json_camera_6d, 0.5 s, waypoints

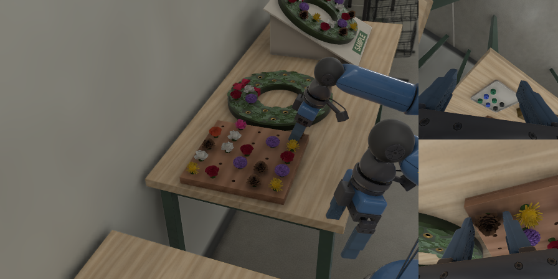R 253 -19 1421, -24 69 68, -44 55 -71, 46. L 260 182 970, -23 80 55, 8 58 -81, 94. Base. Camera 1618, -7 -81 -58
{"right": {"position": [0.253, -0.019, 1.421], "rotation": [0.867, 0.469, -0.170, -0.437, 0.548, -0.713], "gripper": 0.046}, "left": {"position": [0.260, 0.182, 0.970], "rotation": [0.970, 0.142, 0.197, 0.080, 0.578, -0.812], "gripper": 0.094}, "base": [0.000, 0.000, 0.000]}

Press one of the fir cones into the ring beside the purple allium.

{"right": {"position": [0.252, -0.030, 1.414], "rotation": [0.866, 0.470, -0.170, -0.437, 0.546, -0.715], "gripper": 0.025}, "left": {"position": [0.260, 0.182, 0.970], "rotation": [0.970, 0.142, 0.197, 0.080, 0.578, -0.812], "gripper": 0.094}, "base": [0.000, 0.000, 0.000]}
